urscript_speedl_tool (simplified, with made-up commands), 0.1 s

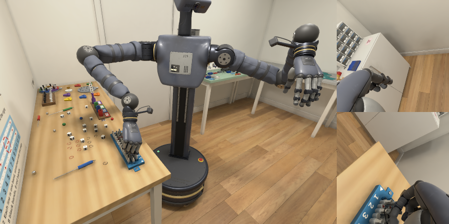R -151 489 542, -32 94 -10, 53 9 -84, 0, tips 17 41 106, 19 51 108, 7 44 68, -10 41 60, -22 40 54. L 448 210 547, 0 100 0, 25 0 97, 96, tips 15 12 123, 21 -106 124, 4 -106 125, -13 -107 122, -28 -104 102. Base. Camera 530, 1 47 89, 100 -3 0

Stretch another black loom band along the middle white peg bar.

right: speedl(in_tool([0.008, -0.023, -0.004, 0.00, -0.26, 0.08]), a=5)
right: rq_move(255)
right: set_thumb([0.000, 0.000, 0.000])
right: set_index([0.000, 0.000, 0.000])
right: set_middle([0.000, 0.000, 0.000])
right: set_ring([0.000, 0.000, 0.000])
right: set_little([0.000, 0.000, 0.000])
left: speedl(in_tool([0.000, 0.000, 0.000, 0.00, 0.00, 0.00]), a=5)
left: rq_move(0)
left: set_thumb([0.000, 0.000, 0.000])
left: set_index([0.000, 0.000, 0.000])
left: set_middle([0.000, 0.000, 0.000])
left: set_ring([0.000, 0.000, 0.000])
left: set_little([0.000, 0.000, 0.000])
set_base([0.000, 0.000, 0.00])
